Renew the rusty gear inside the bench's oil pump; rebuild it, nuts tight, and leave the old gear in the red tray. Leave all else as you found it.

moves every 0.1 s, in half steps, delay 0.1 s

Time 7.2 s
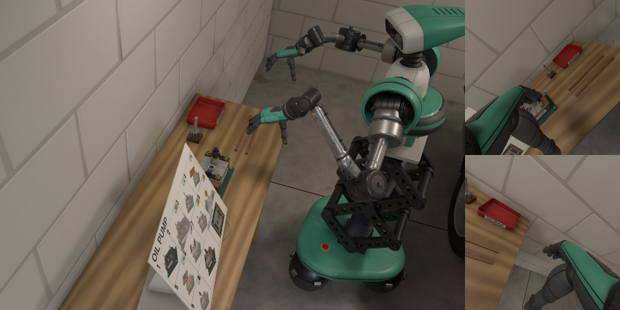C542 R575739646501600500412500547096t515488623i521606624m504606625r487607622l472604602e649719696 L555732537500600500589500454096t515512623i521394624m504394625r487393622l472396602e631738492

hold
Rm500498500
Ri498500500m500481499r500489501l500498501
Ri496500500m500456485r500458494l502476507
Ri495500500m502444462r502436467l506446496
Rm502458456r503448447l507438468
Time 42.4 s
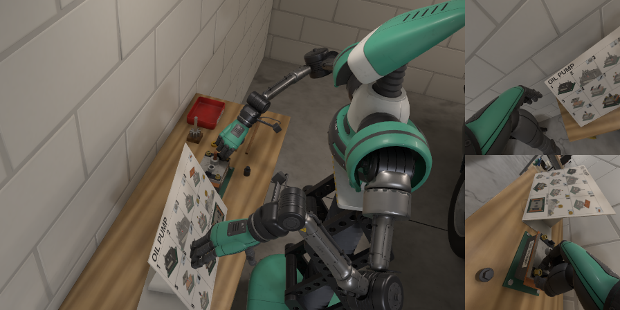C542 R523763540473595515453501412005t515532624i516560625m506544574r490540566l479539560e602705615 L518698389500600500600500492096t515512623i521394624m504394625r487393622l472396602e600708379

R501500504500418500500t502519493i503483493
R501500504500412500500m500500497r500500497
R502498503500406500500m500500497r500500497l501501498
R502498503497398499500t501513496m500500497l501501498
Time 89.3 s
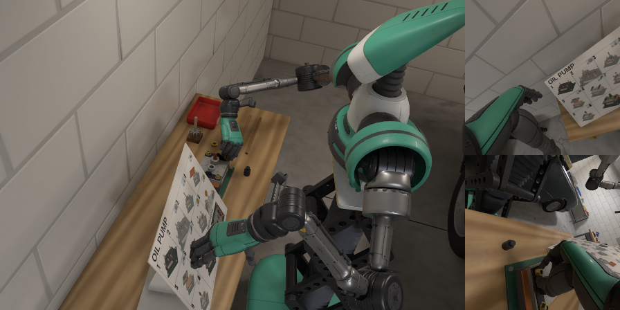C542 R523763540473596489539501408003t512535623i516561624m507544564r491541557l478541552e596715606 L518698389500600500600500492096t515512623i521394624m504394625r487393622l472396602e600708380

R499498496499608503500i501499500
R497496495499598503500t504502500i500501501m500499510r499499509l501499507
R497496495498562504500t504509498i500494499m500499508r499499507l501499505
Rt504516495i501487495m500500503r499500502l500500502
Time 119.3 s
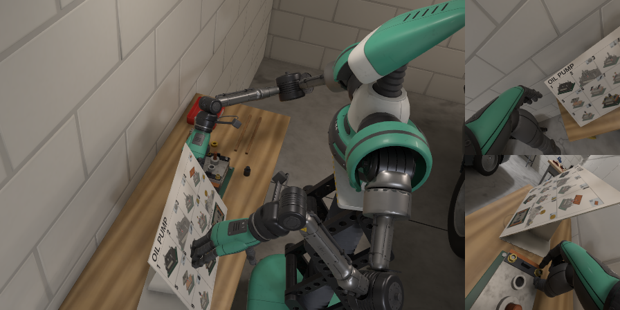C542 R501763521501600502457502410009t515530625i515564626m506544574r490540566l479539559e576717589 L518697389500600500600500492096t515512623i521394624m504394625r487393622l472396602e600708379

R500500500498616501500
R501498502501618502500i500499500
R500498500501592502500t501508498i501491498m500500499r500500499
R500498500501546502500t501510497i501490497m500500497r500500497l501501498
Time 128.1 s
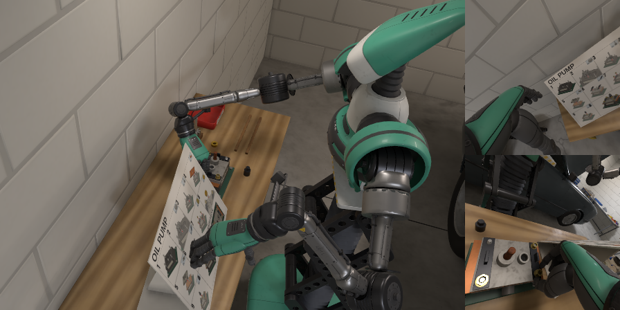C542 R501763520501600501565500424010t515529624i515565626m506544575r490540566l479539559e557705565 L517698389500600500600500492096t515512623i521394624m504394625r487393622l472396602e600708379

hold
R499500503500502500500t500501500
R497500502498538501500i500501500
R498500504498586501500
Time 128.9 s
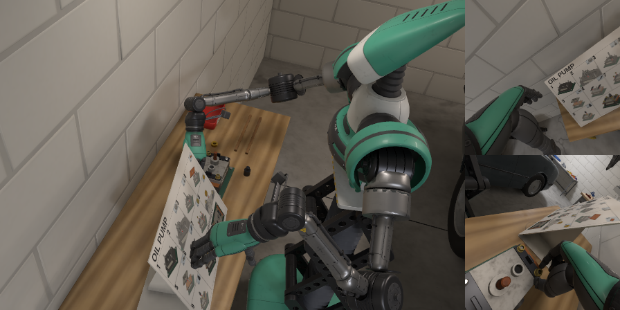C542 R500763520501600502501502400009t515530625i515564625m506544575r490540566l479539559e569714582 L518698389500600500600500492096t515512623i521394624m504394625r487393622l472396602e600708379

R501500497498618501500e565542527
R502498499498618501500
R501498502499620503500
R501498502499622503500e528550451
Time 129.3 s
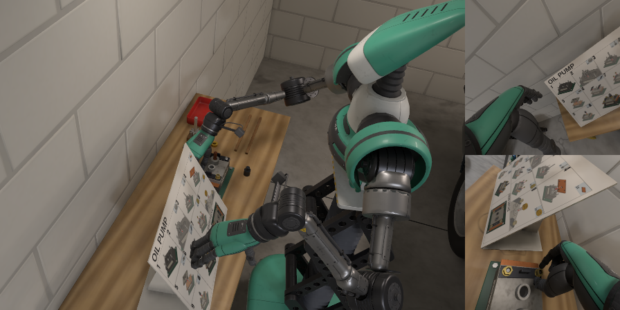C542 R500763520501600501427502432009t515530625i515564625m506544575r490540566l479539559e582722589 L518698389500600500600500492096t515512623i521394624m504394625r487393622l472396602e600708379

R500498500499594503500i500496500
R500498500501548502500
R499500498i500496500
Rt502503500i500499500
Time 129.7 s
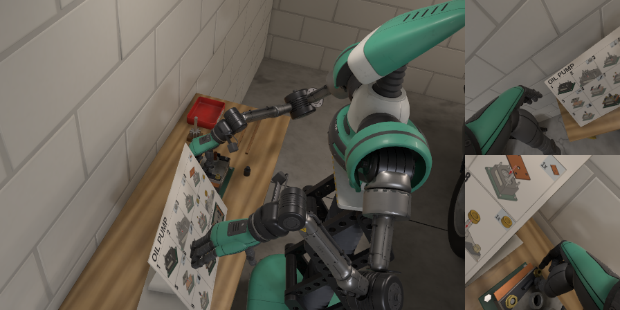C542 R500763521500600500401500487008t513529625i515561625m506544575r490540566l479539559e586730581 L518698389500600500600500492096t515512623i521394624m504394625r487393622l472396602e600708379

R501502497500470500500t503512497i501493497m500500498r500500498l500501499
R501502497500424500500t504519494i503486494m500500497r500500497l501500497
R499500498500392500500t505521493i503484494m500500497l501500497
R498500497499384498500t503515495i503486495m500500497r500500497l501501497
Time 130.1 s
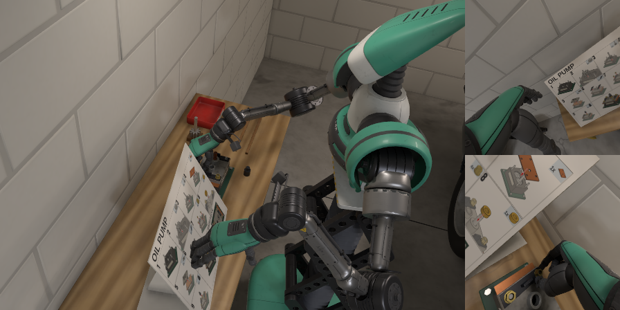C542 R500763521500600501406501465002t513534624i516558624m506544573r490540565l479539558e585727585 L518698389500600500600500492096t515512623i521394624m504394625r487393622l472396602e600708379

R502500492499382498500t502514496i503483494m500500497r500500497l501500498
R507500488499382498500t503514495m500500497l500500498
R511498488499380498500m500500497r500500497l500500498
R517498489498378497500t503508497m500500497l500500498
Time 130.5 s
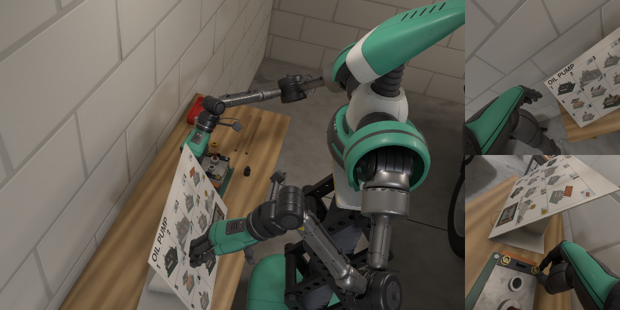C542 R498763522499600502460501408000t514544621i516556624m506544569r491540561l479539555e576718588 L517698389500600500600500492096t515512623i521394624m504394625r487393622l472396602e600708379

R522498490499374496500t502507497i503486494m500500497r499500497l500501498
R528500491501372497500t502509497i503486494m500500497r499501498
R519500500502396499500t503507497i502489495
R514500507502442496500t503498501i500496498m500500502r500500502l500500502
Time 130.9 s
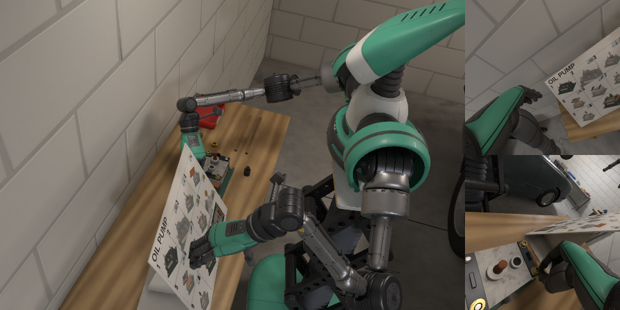C542 R499763519499600500544500410000t513547620i517553623m507544566r490540558l479540552e561709572 L517698388500600500600500492096t515512623i521394624m504394625r487393622l472396602e600708379

R508500512503480498500t503486504i498507501m500499507r500499506l500499504
R505502511503494498500t503482505i498512502m500500505l500499507
R503504512503520498500t504479505i498513503
R500506512503568498500t507479505i499507502m500500502r500500502
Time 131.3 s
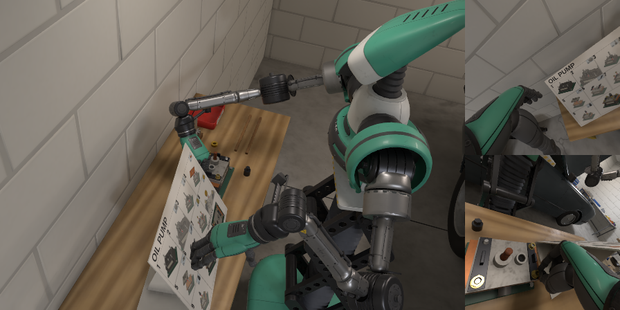C542 R501762518500600499566500425000t510544620i516558624m507543570r490540563l478539556e557705565 L518698388500600500600500492096t515512623i521394624m504394625r487393622l472396602e600708379

R501504509502608499500t507487502m500500502r500500502
R501498504500622500500t502498501i500499500
R502498503499622498500t499504500m500500502r500501501
R503500501499620498500t498506499r500501501
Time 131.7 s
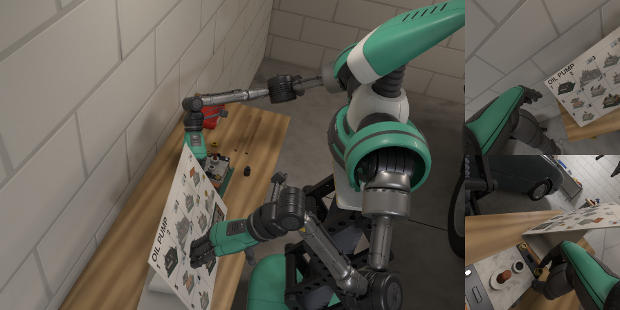C542 R500763520500600501510501400016t517524625i515565626m507544572r490539565l478539559e568714580 L518698389500600500600500492096t515512623i521394624m504394625r487393622l472396602e600708379

R500500500500618500500
R500500500500618500500
R501500502499618503500
R501500502501620502500
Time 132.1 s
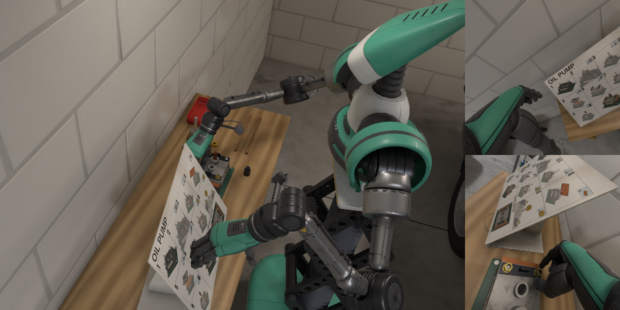C542 R500763521501600501433502426009t515529624i515564626m507543574r490540566l478539560e581721589 L518698389500600500600500492096t515512623i521394624m504394625r487393622l472396602e600708379

R501498502501608502500t500502500i500498499
R500498500501566502500t500503500
Rt501501500i500496499
Rt503508498i501490498m500500499r500500498l501500499
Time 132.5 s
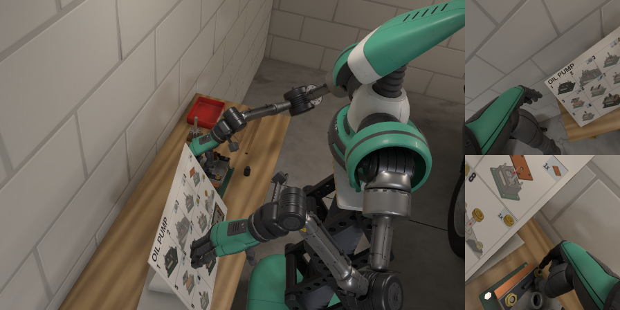C542 R501763521500600500401500485008t513530624i515563625m507543574r490540566l478539560e585728583 L518698389500600500600500492096t515512623i521394624m504394625r487393622l472396602e600708379

R499500498500486500500t504516495i503483495m500500497r500500497l501500497
R499500498500444500500t504520493i503482493r500500497
R501500497500404500500m500500497r500500497
R502500496500386500500t503512496i502487495m500500497r500500497l501500498
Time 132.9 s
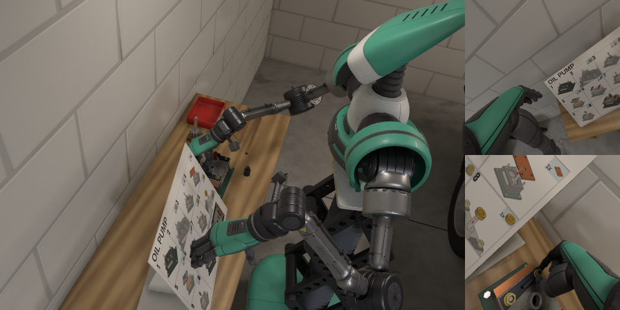C542 R500763521500600501404500471001t513534623i516557624m507544571r490540563l479539557e585726585 L518698389500600500600500492096t515512623i521394624m504394625r487393622l472396602e600708379

R503500493499384498500t502511497m500500497l501500498
R505500490499382498500t502509497i503485494m500500497r500500497l500500498
R511500488499382498500t503511497i503484494m500500497l500500498
R516498487499378498500m500500497r500501497l500500498
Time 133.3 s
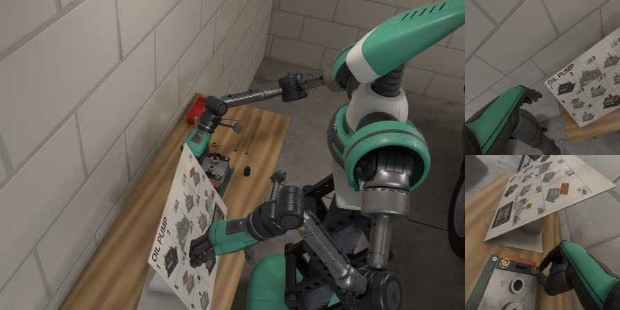C542 R498763522500600501454501411000t514542621i516555624m507544568r490540561l479540555e577718589 L517698389500600499600500492096t515512623i521394624m504394625r487393622l472396602e600708379

R521498489501376497500t502506498m500500497l500501498
R527498490501374497500t502508497i503485494m500500497r500501498l500501498
R521498499502382496500
R519500504502422496500t503503499i501494497m500500501r500500501l500500501
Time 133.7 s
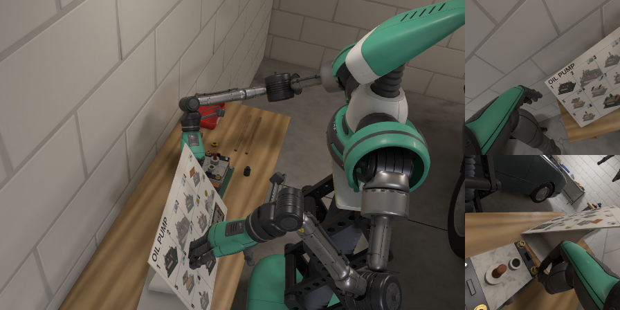C542 R498763519498600500535500406000t514544621i517551623m507544564r490541558l479540552e562710575 L517698389500600500600500492096t515512623i521394624m504394625r487393622l472396602e600708379

R512500511503466498500t502492503i499504501m499500506r500500504l500500503
Rt502484505i498512502m500498508r500499508l500499507
Rt503481505i498514503m500500504
Rt506481504m500500502
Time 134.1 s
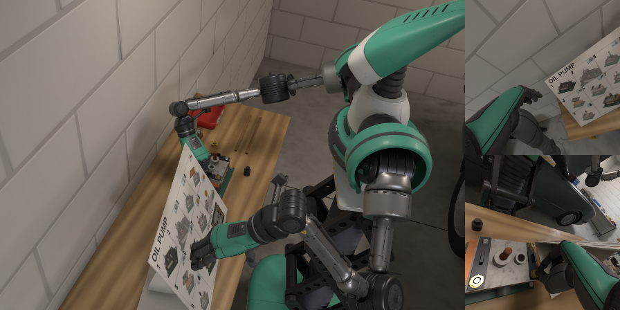C542 R500762518499600499566500425000t510544621i517555624m506543569r490541561l478540555e557705565 L518698388500600500600500492096t515512623i521394624m504394625r487393622l472396602e600708379

Rt507488502m500500502r500500502
Rt502497500i499502500m500500502
Rt499503500m500500502
R503502501502506499500m500500502
